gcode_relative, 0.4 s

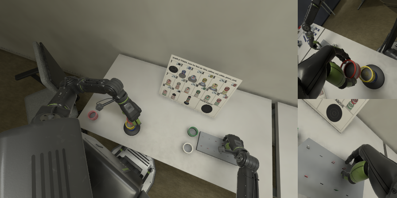R 514 -422 41, 0 1 -100, 97 25 1, 11, tips 15 28 124, 15 66 125, 7 43 74, -10 40 66, -21 39 59. L 281 78 180, 1 0 -100, 18 98 0, 51, tips 16 -10 124, 24 -76 125, 6 -76 126, -10 -41 56, -22 -42 51. Base. Camera 161 -123 877, 35 26 -90, 59 -81 0

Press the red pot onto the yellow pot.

T1 G91 G1 X0.0 Y0.0 Z0.0 A0.0 B0.0 C0.0 S10.9
T2 G91 G1 X-10.4 Y14.1 Z1.3 A0.0 B0.0 C-2.4 S35.0
T2 M100 (thumb) 0.8 -20.4 -7.2
T2 M100 (index) -1.0 10.6 -3.5
T2 M100 (middle) 0.1 9.1 -3.9
T2 M100 (ring) -0.1 -1.3 -0.2
